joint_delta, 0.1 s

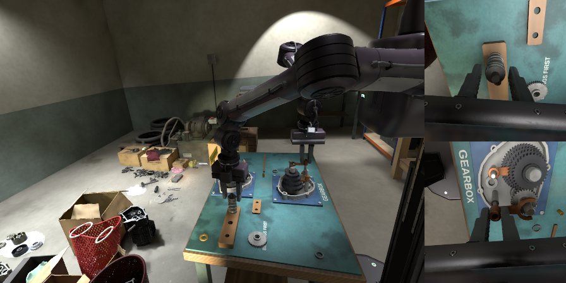R joints 105 14 -109 124 -69 3 105, 311 -17 120, 0 0 -100, 100 5 0, 16. L joints 102 26 -124 77 -64 16 41, 568 192 82, 0 0 -100, -98 18 0, 39. Torso joints 760. Base. Camera 439 776 508, 27 -90 -35, -96 -25 -10

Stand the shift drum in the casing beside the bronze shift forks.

R485494485491509481493492 L495498495496508498500500 B500500500
